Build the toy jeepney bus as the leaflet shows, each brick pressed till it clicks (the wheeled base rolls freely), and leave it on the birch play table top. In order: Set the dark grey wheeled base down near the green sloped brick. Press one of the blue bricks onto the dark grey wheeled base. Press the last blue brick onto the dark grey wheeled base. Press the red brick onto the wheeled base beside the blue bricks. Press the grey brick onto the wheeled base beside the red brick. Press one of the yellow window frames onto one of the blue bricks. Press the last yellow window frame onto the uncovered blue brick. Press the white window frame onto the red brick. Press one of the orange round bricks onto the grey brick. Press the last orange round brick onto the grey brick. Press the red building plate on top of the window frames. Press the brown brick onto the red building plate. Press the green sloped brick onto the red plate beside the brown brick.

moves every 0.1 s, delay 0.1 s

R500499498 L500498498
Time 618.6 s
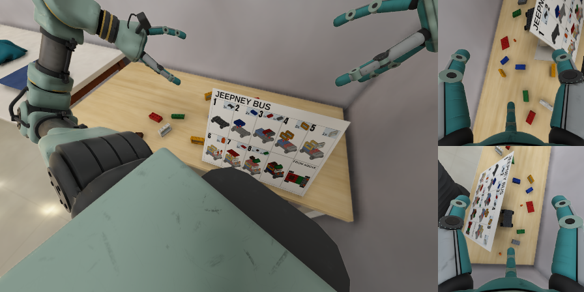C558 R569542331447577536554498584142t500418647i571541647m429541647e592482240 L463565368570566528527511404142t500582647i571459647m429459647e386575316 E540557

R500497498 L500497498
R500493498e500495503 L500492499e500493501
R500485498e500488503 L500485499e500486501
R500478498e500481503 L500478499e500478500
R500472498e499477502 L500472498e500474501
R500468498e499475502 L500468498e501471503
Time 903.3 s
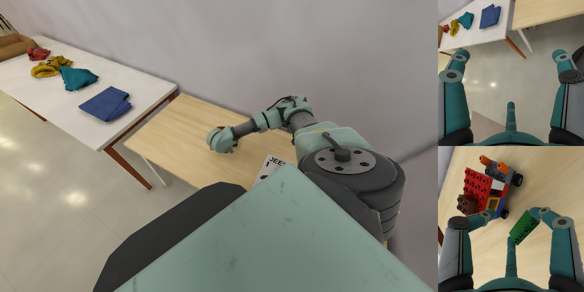C555 R506667369511585552484553417067t500462647i537523648m463523648e563588347 L359566231491566574599511501142t500582647i571459647m429459647e389576144 E465555

Ri483495496m516495496
Ri483495496m517495496
Ri482495496m518495496
Ri481495496m519495496
R501496500500501501500m520495496
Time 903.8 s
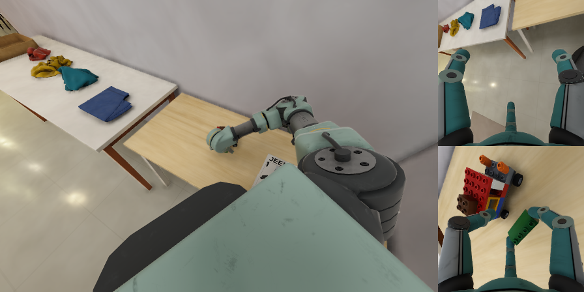C555 R506667369511585552484553417065t500462647i537520647m463520647e563588347 L359566231491566574599511501142t500582647i571459647m429459647e389576144 E465555

R502489500500505501500i480495495m521495495
R503482501501510500500i479495495
R504478503501516500500i478495495m522496495
R505477506500520500500i477496495m523496495
R506478508500522500500i476496494m524496494
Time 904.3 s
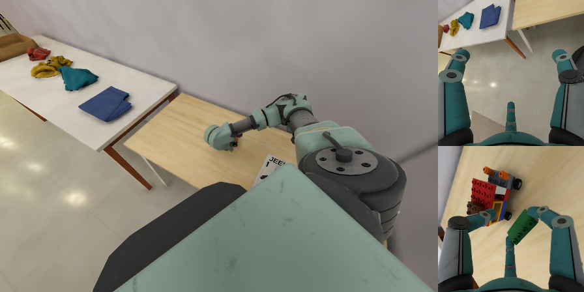C555 R507659370520585549467553422064t500462647i537519647m463519647e561586348 L359566231491566574599511501142t500582647i571459647m429459647e389576144 E465555

R507480510500523500500
R508481512500523500500i475496494m525496494
R510483514500523500500i474496493m526496493
R510484515500523500500
R510485516500523500500i473496493m527496493
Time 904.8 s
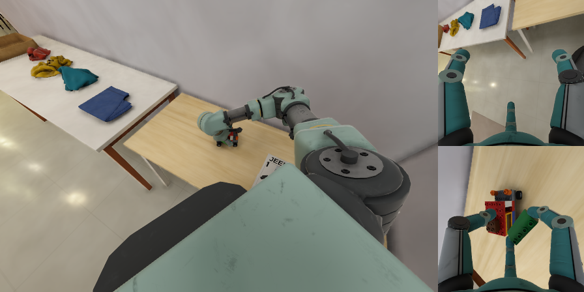C555 R511653375535585540445553436064t500462647i537519647m463519647e557581351 L359566231491566574599511501142t500582647i571459647m429459647e389576144 E465555

R510486517500523500500i472496492m528496492
R511488518500523500500i471496492m529496492
R511490518500523500500
R512492519500522500500i470496491m530496491
R512494519500522500500i469496491m531496491
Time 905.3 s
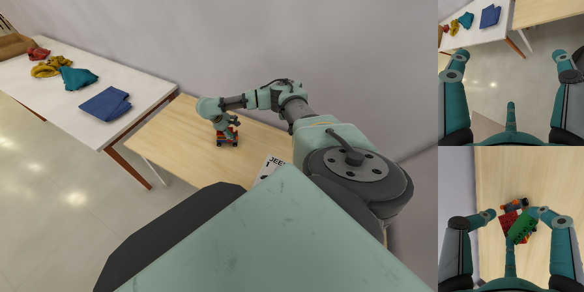C555 R516648384547585524425553461064t500462647i537519647m463519647e554577353 L359566231491566574599511501142t500582647i571459647m429459647e389576144 E465555

R512497520500522500500
R512501519500523500500i468496491m532495490
R511506518500523500500i467495490m533495490
R510511515500523500500
R507515512500521500500i466495490m534495489
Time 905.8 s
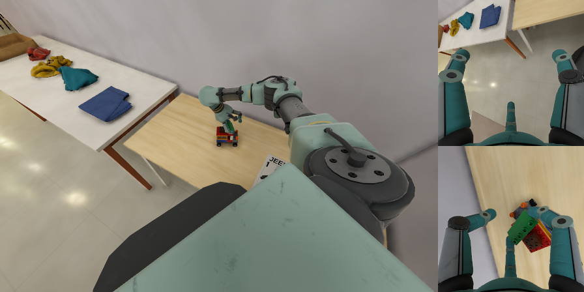C555 R520650391553585506416553489064t500462647i537519647m463519647e547577354 L359566231491566574599511501142t500582647i571459647m429459647e389576144 E465555

R505518507500517501500i465495489
R504517504500512501500m535495488
R503511501i464495488m536495488
hold
Ri463495488m537495487
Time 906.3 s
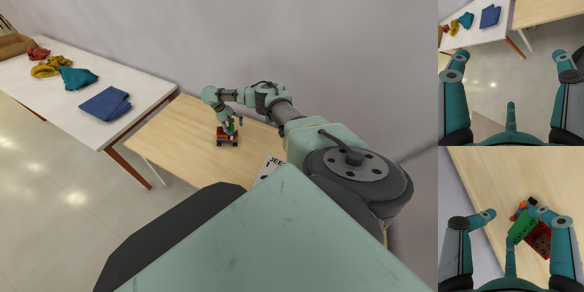C555 R521656392553585498415553501064t500462647i536519647m463519647e542580353 L359566231491566574599511501142t500582647i571459647m429459647e389576144 E465555

Rm538495487
Ri462495487m538494486
R500500499500500501500i461495487m539494486
R499502500500500504500i461495486
R499503500500500506500i460495486m540494485
R500503500500500505500
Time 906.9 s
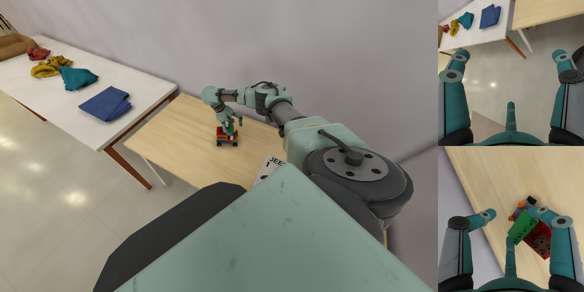C555 R521657393550587499413550501064t500462647i536519647m464520647e543581353 L359566231491566574599511501142t500582647i571459647m429459647e389576144 E465555

R500503499i459494485m541493484
R501503499m542493484
R501502500i458494485
R501502500i457494484m543493483
hold
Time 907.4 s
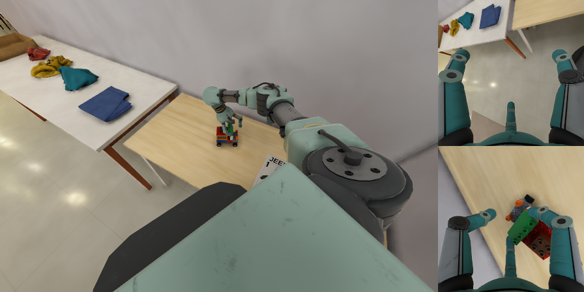C555 R520658393548588499412548501064t500462647i536519647m464519647e544581352 L359566231491566574599511501142t500582647i571459647m429459647e389576144 E465555

Ri456494483m544493482
hold
hold
R501503499
R501505499i456494482m544494482
R502507499
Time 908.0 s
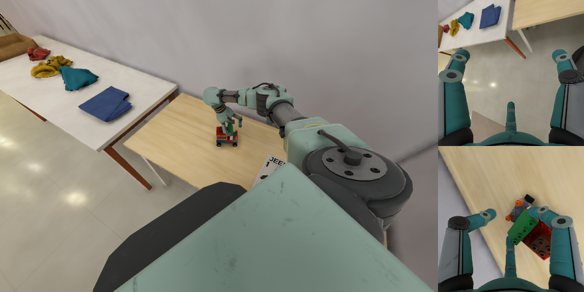C555 R520659393548588499412548501063t500462647i537519647m464519646e543582353 L359566231491566574599511501142t500582647i571459647m429459647e389576144 E465555

R502509499i455495482
R503511499
R503513499m544496483
R503512499i455498483
hold
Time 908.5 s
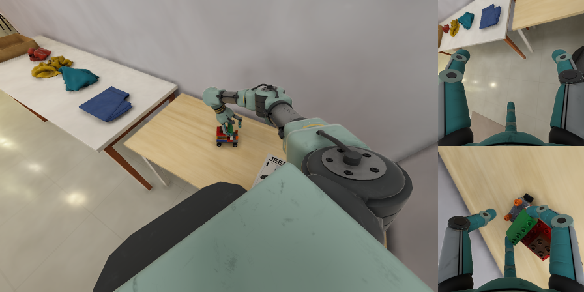C555 R520660394547588499412547501061t500462647i537515646m465515645e543583353 L359566232491566575599511501142t500582647i571459647m429459647e389576145 E465555

R503508499m544499484
R504505499m544500484
R504502498
R505500498i454501484m544501485
R504500498i453501483m545502485
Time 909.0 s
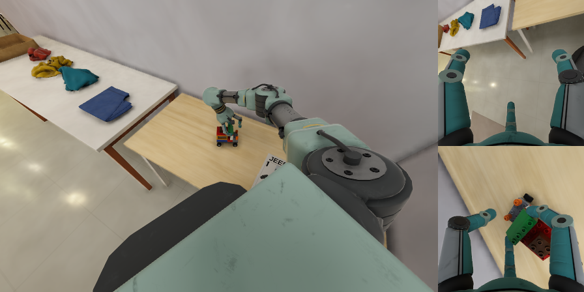C555 R520659393547588499412547501063t500462647i537517646m464517646e543582353 L359566232491566574599511501142t500582647i571459647m429459647e389576144 E465555

Ri453502483m545502484
Rm546501484
R503502499i453500482
Ri453499481m546499483
hold
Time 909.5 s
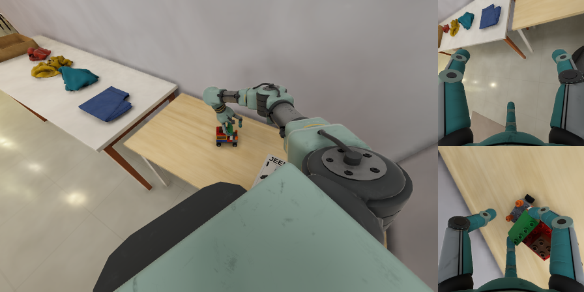C555 R520659393547588499412547501065t500462647i536521647m464521647e544582353 L359566232491566574599511501142t500582647i571459647m429459647e389576144 E465555

hold
R502506499m546498482
R502508499
R502510499
R502512499m546498482
R503513499i452498481m546498482
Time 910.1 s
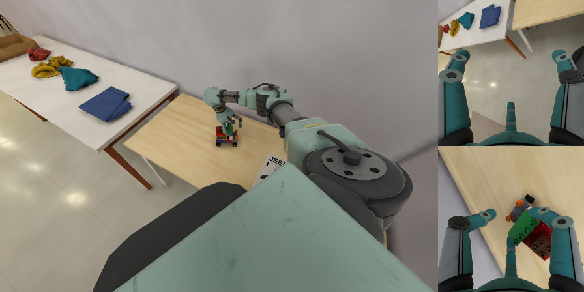C555 R520659394547588499412547501065t500462647i537521647m464521647e543582353 L359566232491566574599511501142t500582647i571459647m429459647e389576145 E465555

R503515499m546498481
R503515499
R503516498m546498481
R503515498i451501481m546500482
hold
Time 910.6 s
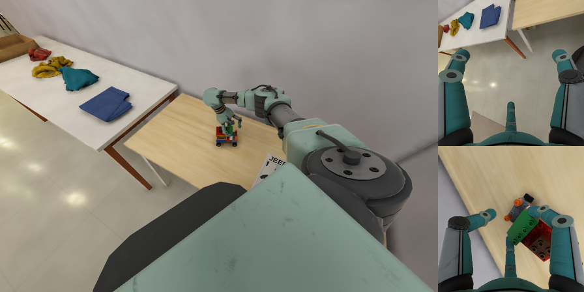C555 R520661395547588499412547501062t500462647i537516645m465516645e542583353 L359566232491566574599511501142t500582647i571459647m429459647e389576146 E465555

R504509498m546503483
R505504498
R506500498i451505483m546505484
R506496498500500499500m546505484
Ri451505482m547506483
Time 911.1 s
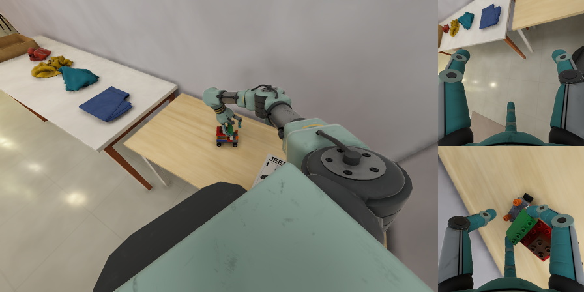C555 R520660394547588499412547501063t500462647i537517646m465518646e544582353 L359566232491566574599511501142t500582647i571459647m429459647e389575145 E465555

Ri451503481
hold
Ri451498480m547498481
R503502499
Ri452496480m547496481
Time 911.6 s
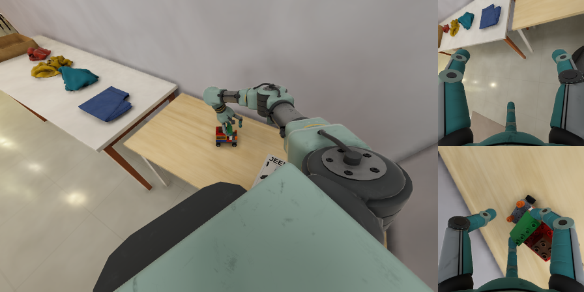C555 R520659393547588499412547501068t500462647i536525647m464525647e544582353 L359566231491566574599511501142t500582647i571459647m429459647e389576144 E465555

R503502499i452495480m547495481
R503501499m547494480
R502500499t500494500i457498483m543497483
R503499499t500485500i463502487m536502487
Rt500484500i466504489m533503489
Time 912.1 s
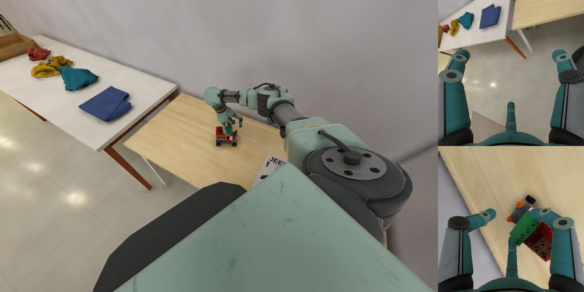C555 R521659393547588499412547501073t500457647i536526647m464527647e544582352 L359566231491566574599511501142t500582647i571459647m429459647e389576144 E465555

R504499499i467504489m532503489
R504500499i470501491m531502490
R504500499i471499492m529501491
R504500499i473497493m528499492
Rt500497500i477498494m524499494
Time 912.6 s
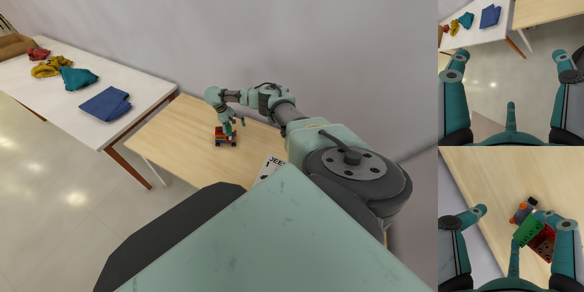C555 R522658393548588499412548501086t500446647i537532646m463533646e545581353 L359566231491566574599511501142t500582647i571459647m429459647e389576144 E465555

Ri479498495m522499495
Ri480498496m520499496
Ri482497497m518499497
Ri484497498m516499498
Ri486497498m514498498
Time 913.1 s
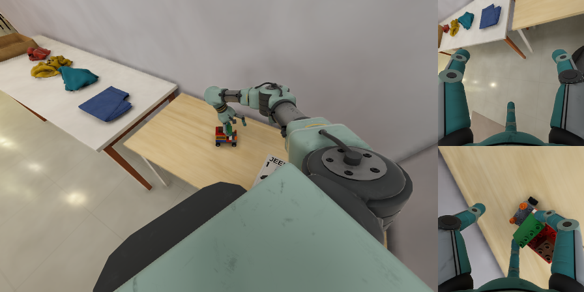C555 R522658393548588499412548501088t500443647i537532646m463533646e546581352 L359566231491566574599511501142t500582647i571459647m429459647e389576144 E465555

Ri488497499m512498499
Ri490497499m510498499
Ri492497500m508498499
Ri494497500m506498500
Ri496498500m504498500
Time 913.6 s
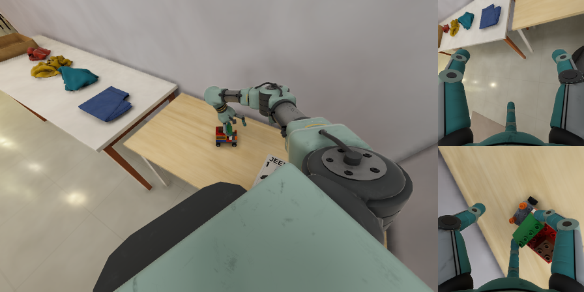C555 R522658393548588499412548501087t500443647i538531646m462531646e546581352 L359566231491566574599511501142t500582647i571459647m429459647e389576144 E465555

Ri498498500m502499500
Ri500499501m500499501
Ri502499501m499500501
Ri504500501m497500501
Ri506500500m496500500
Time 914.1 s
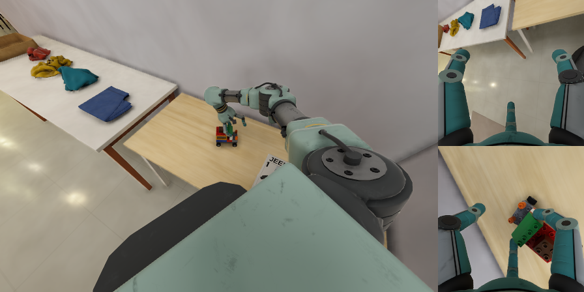C555 R522658393548588499412548501088t500443647i539529647m460530647e546581352 L359566231491566574599511501142t500582647i571459647m429459647e389576144 E465555

Ri508500500m492498500
Ri507500500m492499500
Ri505500500
R501498500
R501492500
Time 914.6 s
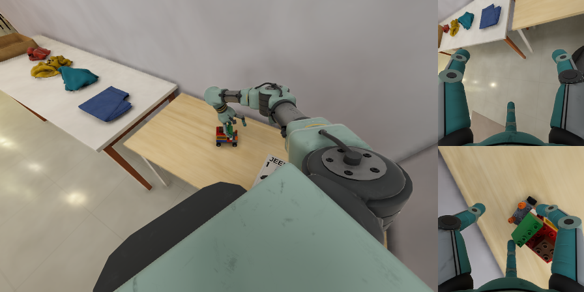C555 R522658392548588499412548501097t500443647i548529647m452529647e546581352 L359566231491566574599511501142t500582647i571459647m429459647e389576144 E465555

R501486500t500505500i498498500m502498500
R501480499t500513500i491494500m509494500
R501479499500500501500
R497485499500500507500t500509500i491494500m509494500
R493494499501500514500t500511500i490494500m510494500
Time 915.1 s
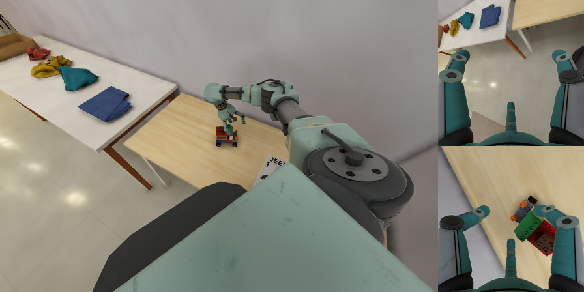C555 R522652392547588499412547501078t500454647i541524647m459524647e549577353 L359566231491566574599511501142t500582647i571459647m429459647e389576144 E465555

R489501500501500519500t500512500i489494500m511494500
R489503500501500519500t500512499i489494499m511494499
R492502499501500513500t500513499i488494499m512494499
R496500499501500507500t500512500i489493500m512493500
Rt500511500i490494500m511494500
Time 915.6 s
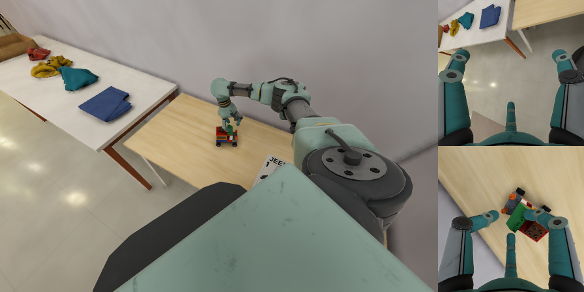C555 R516653393525597500403525502039t500474646i525514647m476514647e557578352 L359566231491566574599511501142t500582647i571459647m429459647e389576144 E465555

Rt500502500i497498499m503498499
Rt500511495i485492493m514491493
Rt500502500i497498499m503498499
Rt500511496i486492494m514492494
Rt500516492i480489488m520489487
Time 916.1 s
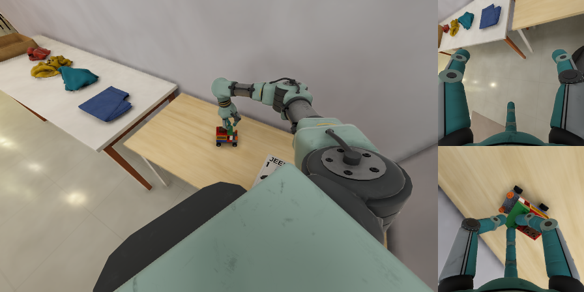C555 R516653392524597500403524502016t500483645i514508644m486508644e557578352 L359566231491566574599511501142t500582647i571459647m429459647e389576144 E465555

Rt500500501i500500501m500500501
R503502500t500492505i509505506m490506506
R504505500499501500500
R504507499
R502506499
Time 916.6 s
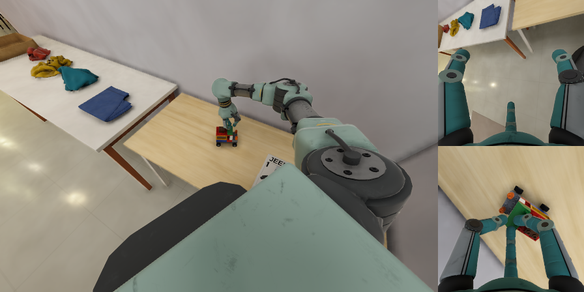C555 R517654393524597500403524502018t500483647i514508646m485508646e557579352 L359566231491566574599511501142t500582647i571459647m429459647e389576144 E465555

R501507499
R501508500
R501508499
R501508499
R501510499i501502501
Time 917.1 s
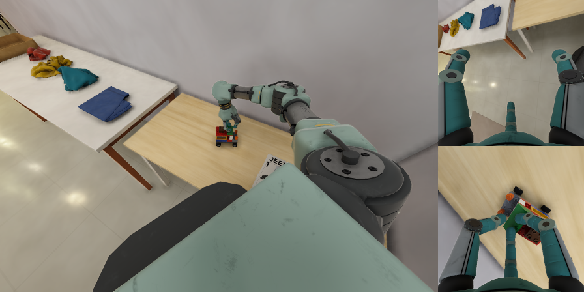C555 R517657393524597500403524502019t500482647i515506645m484507645e556580352 L359566231491566574599511501142t500582647i571459647m429459647e389576144 E465555

R502512499m500503502
R503514499i501505502
R504517499i502507503m499506503
R504519498i503508504m497508504
R504521498i504509505m496509505
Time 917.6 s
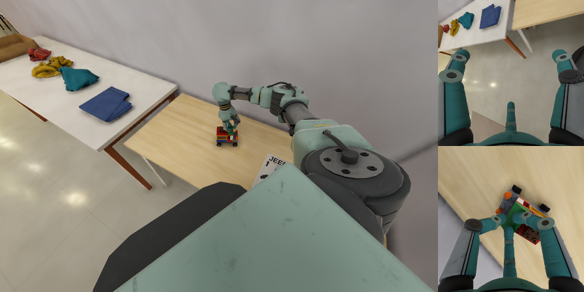C555 R516658394524597500403524502016t500482647i515502643m486502643e555581353 L359566232491566575599511501142t500582647i571459647m429459647e389576145 E465555

R504521498i504511506m494511506
Ri504514507m495515507
R505515497i505517507m494518507
R506509497i505518508m493520508
R506505498i506519508m492521508
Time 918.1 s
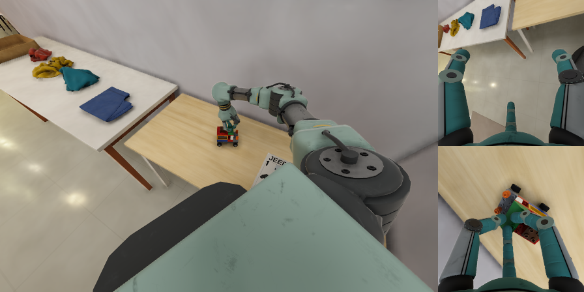C555 R516658395524597500403524503015t500482647i515501643m486502644e555581354 L359566232491566575599511501142t500582647i571459647m429459647e389576146 E465555

R506501498i506519507m491519507
R506500498i505518506m491517506
R506499497i506514504m490513504
R505497498i506511503m491511503
R505495498i506508502m490504503
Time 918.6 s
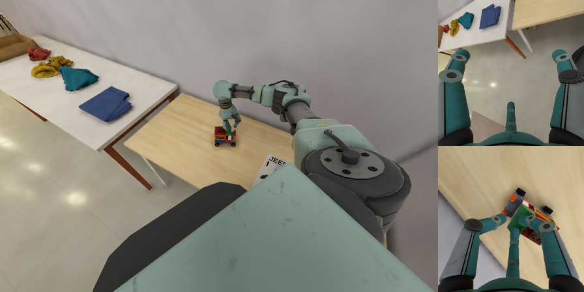C555 R518656393524597499403524502028t500482647i514519649m485519648e558579352 L359566232491566574599511501142t500582647i571459647m429459647e389576145 E465555

R504491498i505504502m492500502
R503486499t500499500i503500501m494497501
R501483499t500492500i505494498m496495498
R499482499i503491497m500494497
R499487499i503491497m501494497
